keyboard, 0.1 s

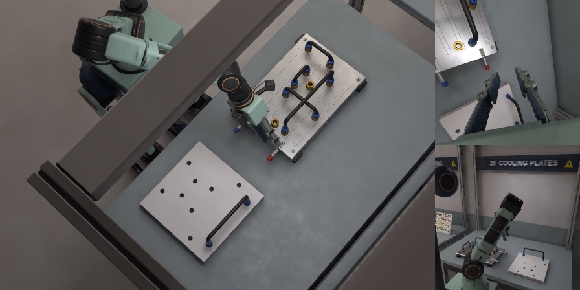R 43 1812 658, 38 87 -31, 64 -49 -59, 37. Base. Camera 1982, -6 94 33, 100 6 0

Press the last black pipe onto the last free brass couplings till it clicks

> a13 f2 s17 z3
